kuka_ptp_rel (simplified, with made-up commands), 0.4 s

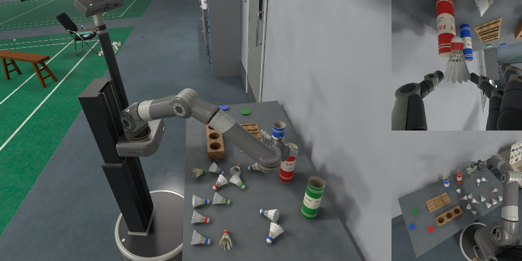R joints 27 59 1 61 -87 -98 8, 787 -80 308, 31 84 -44, -91 40 12, 58, tips 0 -43 176, 30 105 170, 0 39 178, -30 108 170. Torso joints 777. Base. Camera 580 -1069 1133, -16 79 -59, 99 12 -9

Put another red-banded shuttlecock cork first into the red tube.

PTP_REL {A1 -0.59, A2 6.31, A3 7.54, A4 -6.60, A5 8.09, A6 0.09, A7 -2.94}
GRIP(43.1)
